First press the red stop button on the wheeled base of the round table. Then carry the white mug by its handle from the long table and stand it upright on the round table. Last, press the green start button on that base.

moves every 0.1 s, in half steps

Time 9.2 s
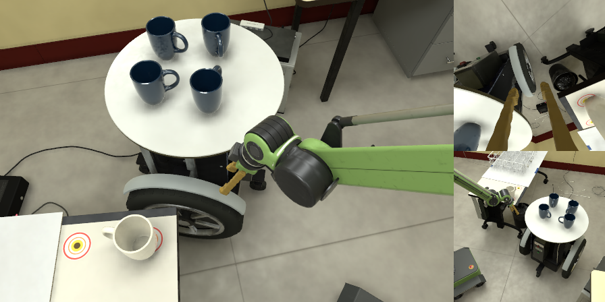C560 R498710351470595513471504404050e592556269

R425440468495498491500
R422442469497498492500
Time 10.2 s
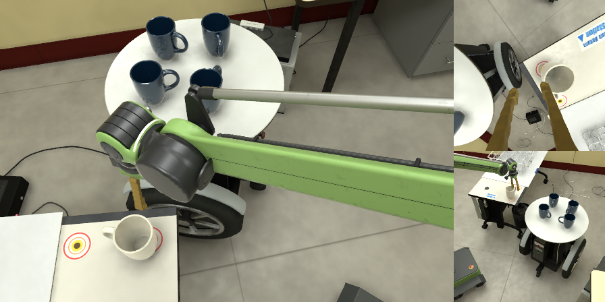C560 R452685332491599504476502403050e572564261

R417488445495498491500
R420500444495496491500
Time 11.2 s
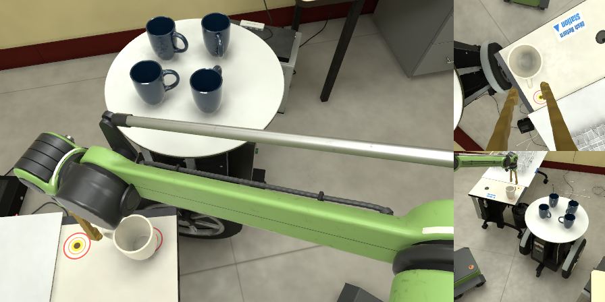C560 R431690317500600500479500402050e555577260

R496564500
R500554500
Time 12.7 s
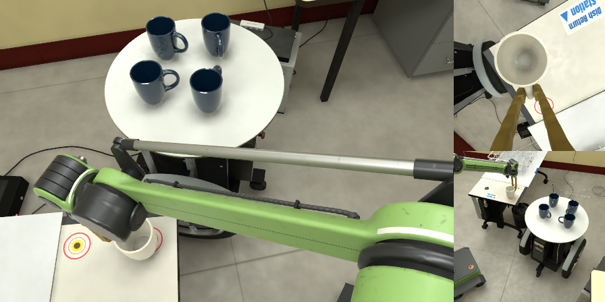C560 R430706317500600500478500402011e550583262

hold
hold
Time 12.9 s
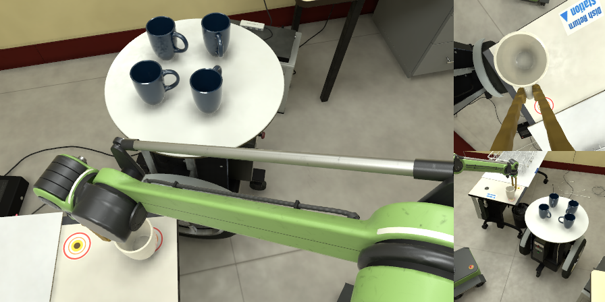C560 R430706317500600500478500403010e550583262

hold
hold
hold
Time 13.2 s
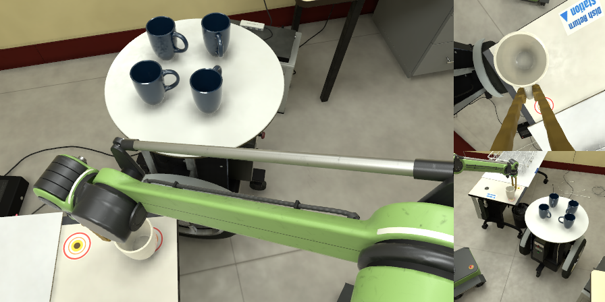C560 R430706317500600500478500403010e550583262

R502480501
R502464501
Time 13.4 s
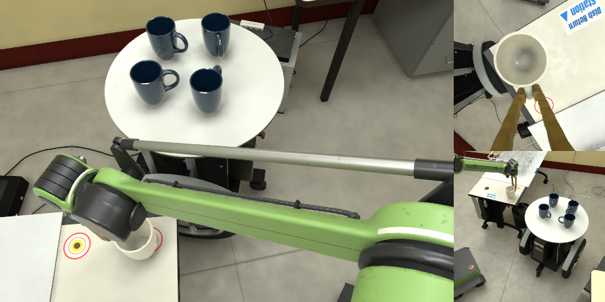C560 R430705317500600500478500403010e551582262

R503450499
R501446498
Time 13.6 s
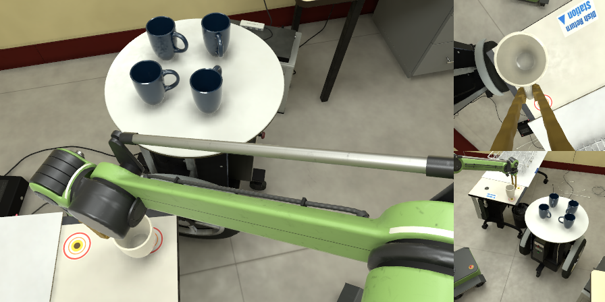C560 R430700317499600500478500402010e552580262

R501462498
hold
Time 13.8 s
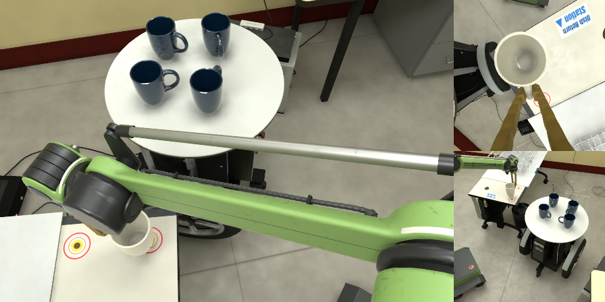C560 R430696317500600500478500402010e553579261

hold
hold
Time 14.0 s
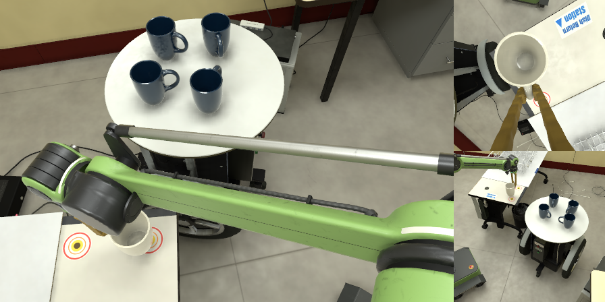C560 R430696317499600500478500402010e554579261

R519488515501492498500
R537482534501484498500
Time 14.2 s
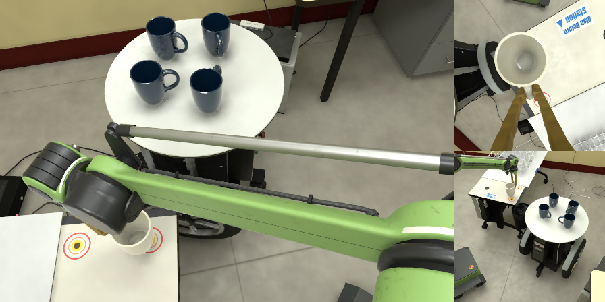C560 R432695318500600500480500402010e554578261

R553476548499478497500
R561476554499472497500
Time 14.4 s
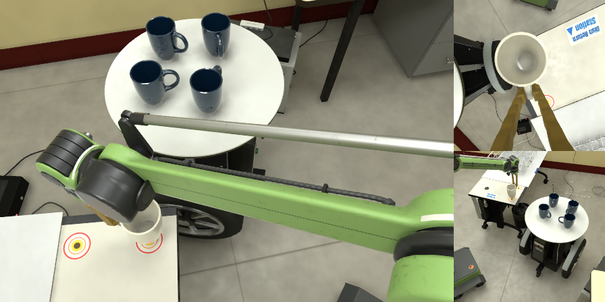C560 R437693324500600500489500401010e558576263

R569472560501470498500
R571472561501470498500
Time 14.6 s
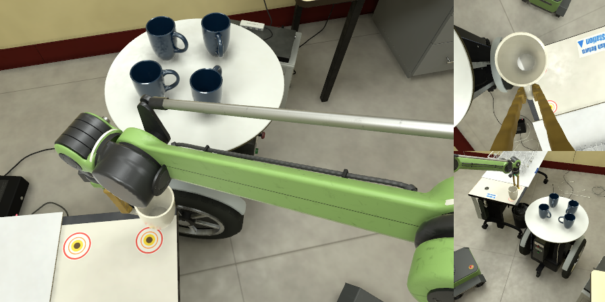C560 R445691330500600500500500400010e562573265

R570474563501468498500
R573474562501468498500
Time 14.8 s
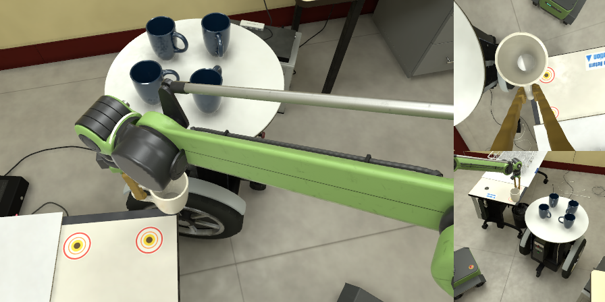C560 R452689338500600500513500401010e567570267

R574472560501470498500
R574472560501470498500
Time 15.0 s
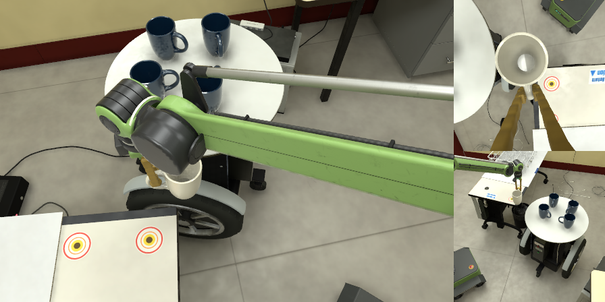C560 R460686344500600500525500403010e572567268

R574474560501468498500
R574474560502468496500
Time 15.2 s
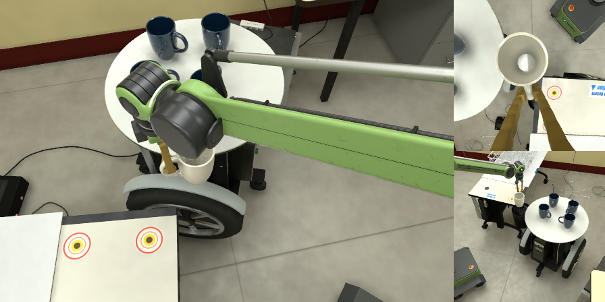C560 R469684351500600500536500407010e576565270

R576474561502470496500
R576474561501470498500
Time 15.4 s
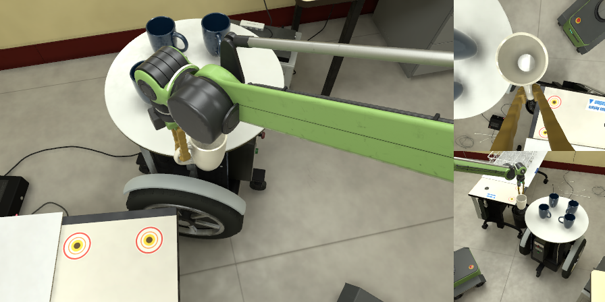C560 R477681358501600500547500412010e580563272

R575474558501468498500
R574476560501468498500
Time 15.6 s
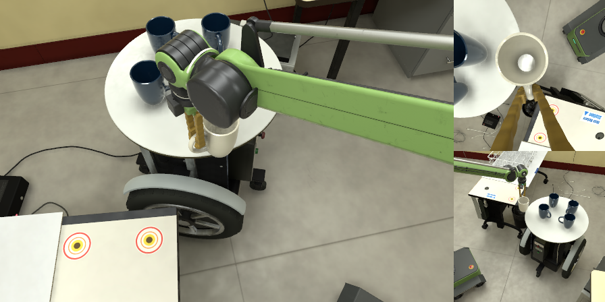C560 R485679365501600500558500419010e584562273

R573478562502470496500
R574476564503470497500
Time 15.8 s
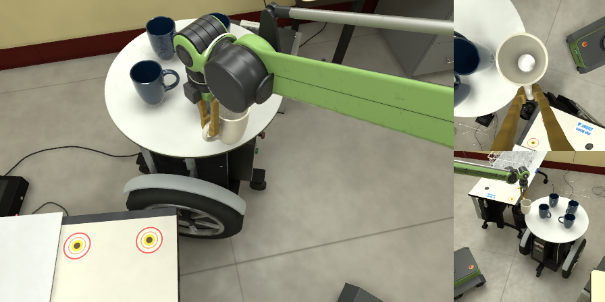C560 R493677372501600500567499426010e588561275

R570478565503468499500
R567480570503468499500
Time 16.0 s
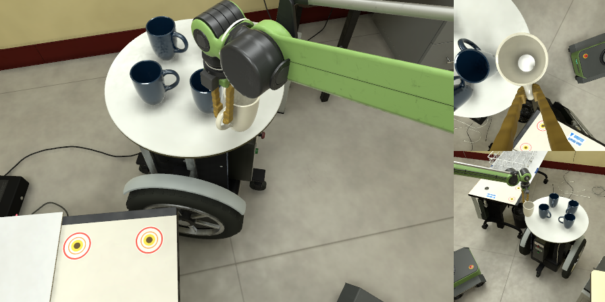C560 R501675379501600501576500435010e591560277

R559486577503470499500
R553490581503470499500
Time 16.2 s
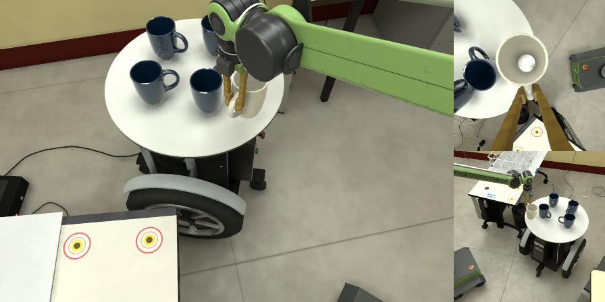C560 R507674387501600501583500445010e593561280

R545496584503468499500
R537500587503468499500
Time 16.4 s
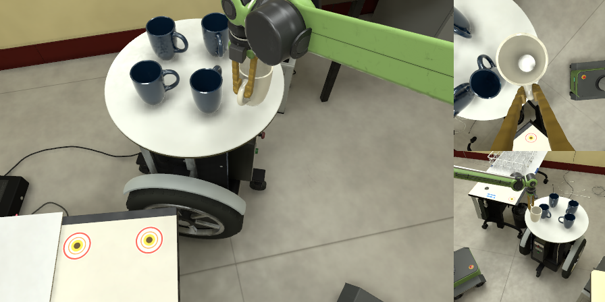C560 R513673397501600501590500455010e594564285

R529512590503470499500
R523520590503470499500
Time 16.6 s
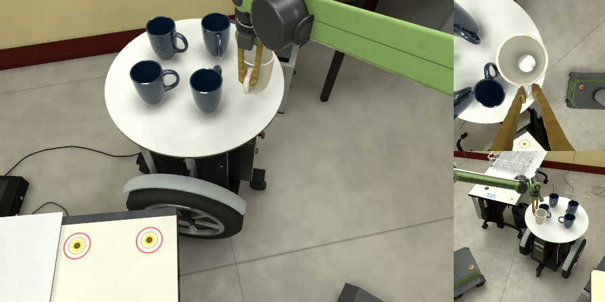C560 R516675407501600501594500467010e593568291

R516530580504470500500
R513540568504472500500
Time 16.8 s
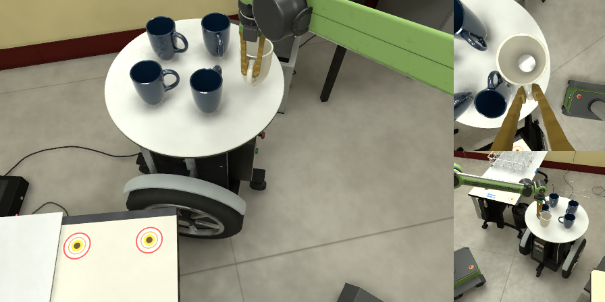C560 R518679416501600501598500478010e592574298

R509544548504478500500
R506544531503484499500
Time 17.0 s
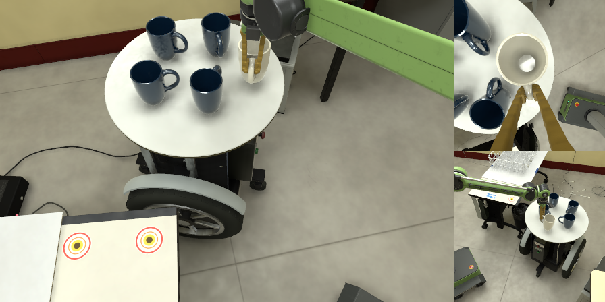C560 R519684422500600502599500487010e591579302

R502534514503490499500
R500530504503494499500
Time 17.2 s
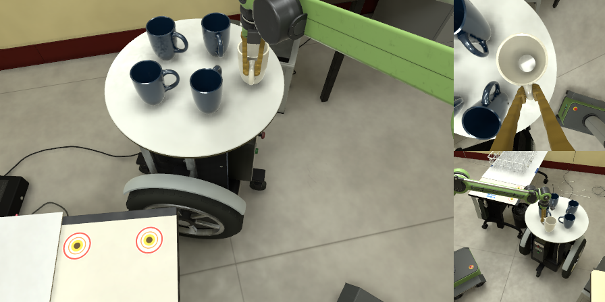C560 R519689424501600502600499491010e590581305

R501522498
R501514498
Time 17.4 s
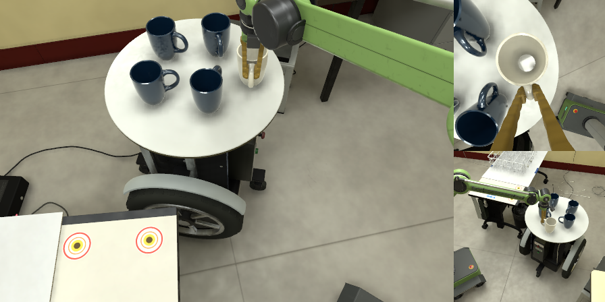C560 R519692424501600503600499492010e590582305

R501508498
hold
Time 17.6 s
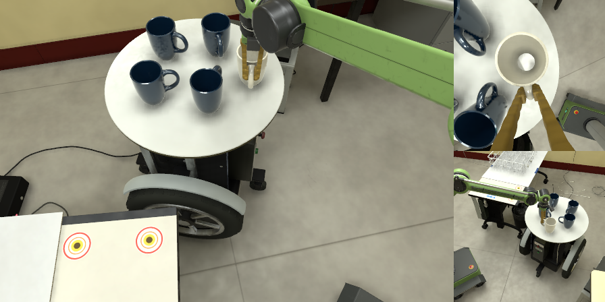C560 R519693424501600504600499492010e590582305

hold
hold
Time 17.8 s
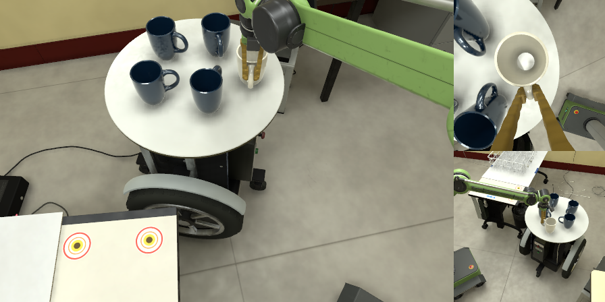C560 R519693424501600503600499492010e590582305

R503502499499500502530
hold
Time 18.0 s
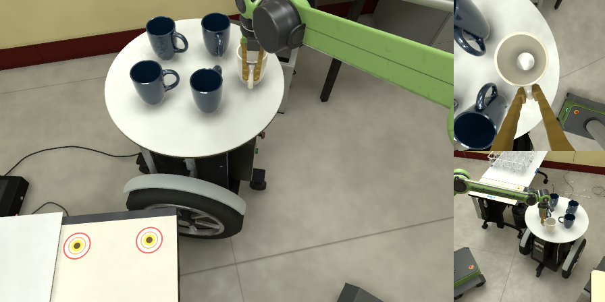C560 R519693424500600504600500492010e590582305

hold
hold
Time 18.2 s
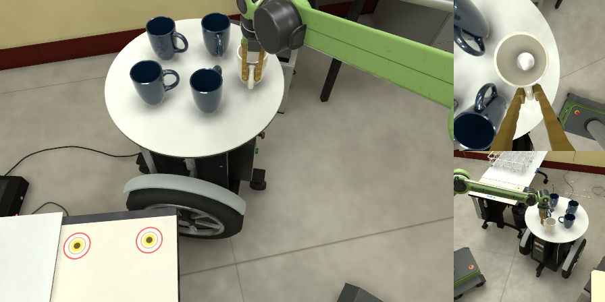C560 R519694424500600503600500492020e590582305

hold
hold
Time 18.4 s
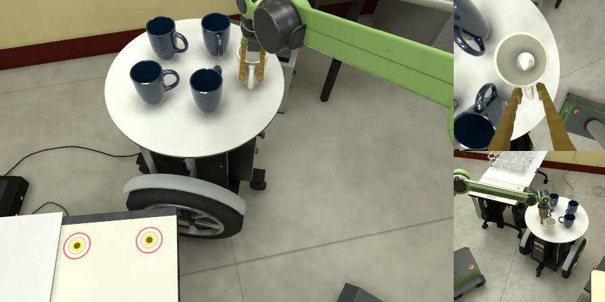C560 R519694424500600503600500492037e590582305

hold
hold
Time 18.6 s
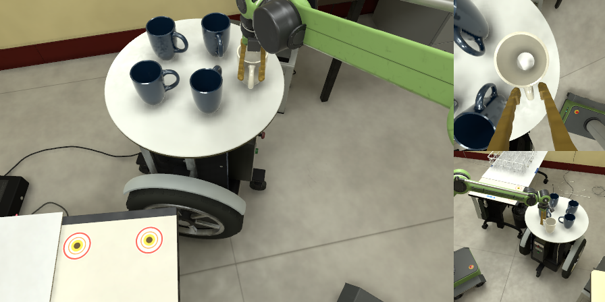C560 R519694424500600503600500492040e590582305

R500486500
R501466498
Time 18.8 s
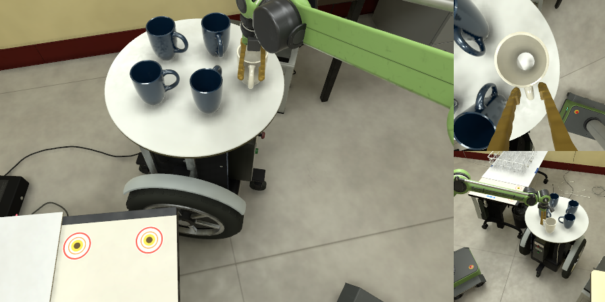C560 R519693424500600503600500492040e590582305

R502446496
R502432496
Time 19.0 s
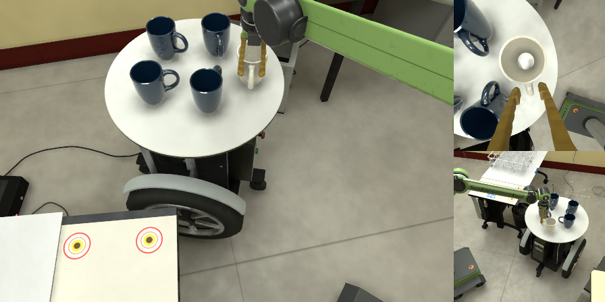C560 R519687424500600503600500492040e591580304

R501442498
R503470499
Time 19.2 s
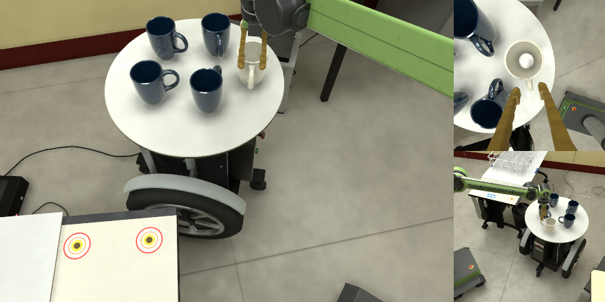C560 R519680424500600503600500492040e591578302

hold
hold
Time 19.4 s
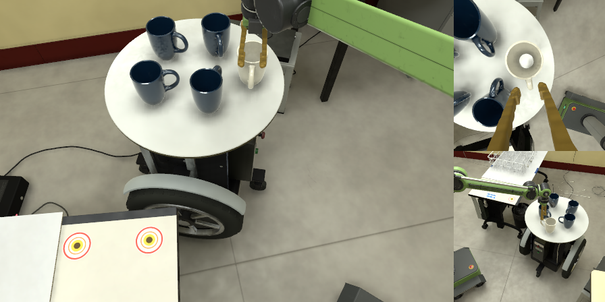C560 R519680424500600503600500492040e592578302

hold
R530514492502506501460
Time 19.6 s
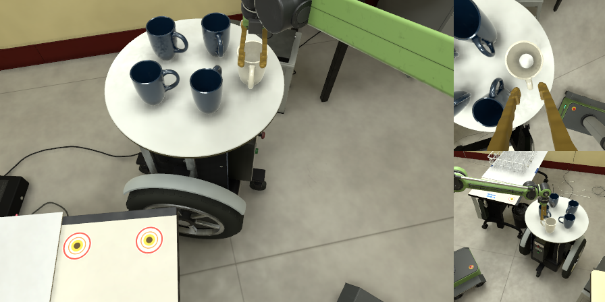C560 R519680424500600503600500492040e592578302

R560530483506514501500
R572534482508524501500
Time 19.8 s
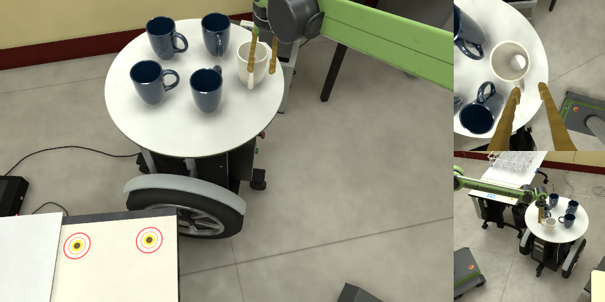C560 R527684422500600506599501485040e595574300

R567534484509530504500
R567536484511532505500
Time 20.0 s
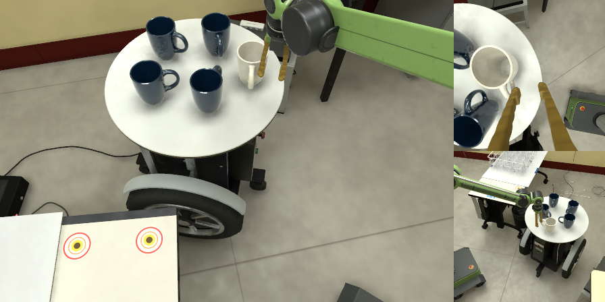C560 R534689420498599510596504473040e599570297

R567536482510534507500
R566538486509534509500
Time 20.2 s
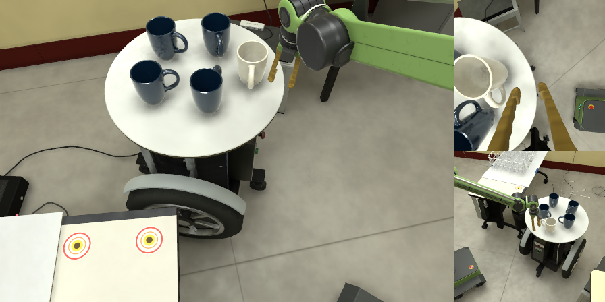C560 R542693418497599515592509461037e602567294

R563540487509532509500
R559542485508532510500
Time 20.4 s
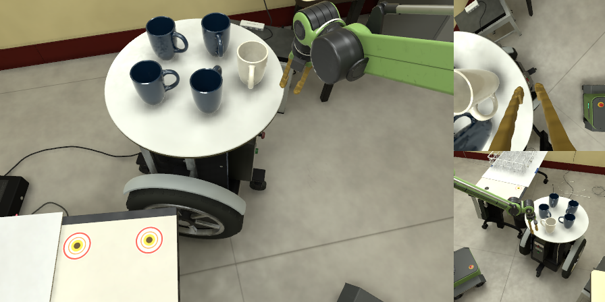C560 R548698417495598519586514451021e605565293

R557546486508532512500
R551552488507532514500
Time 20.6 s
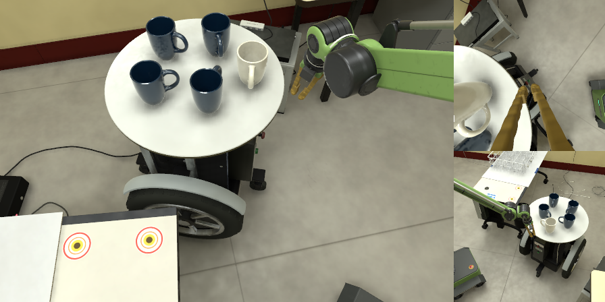C560 R554704415492597523578520441003e608563292

R544556491506532516500
R534564493502530519500
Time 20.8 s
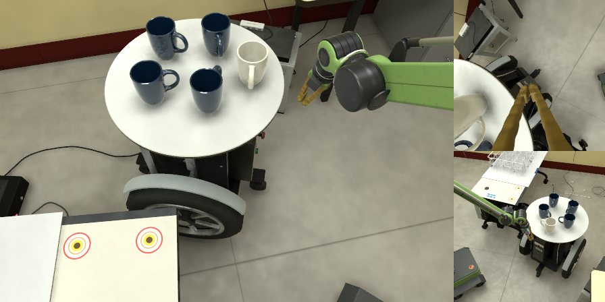C560 R559711414489596526569527432000e610564293

R524566496502530519500
R513568501500530520500
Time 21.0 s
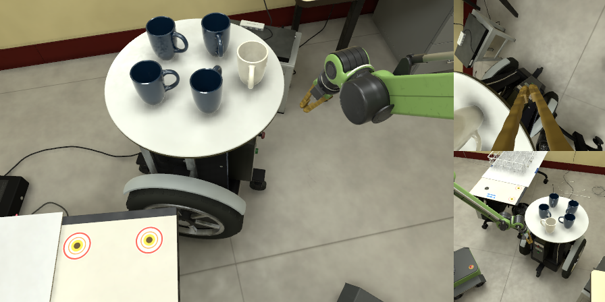C560 R561719414484594529558532425000e610566297

R503570503500528520500
R498572505499528522500
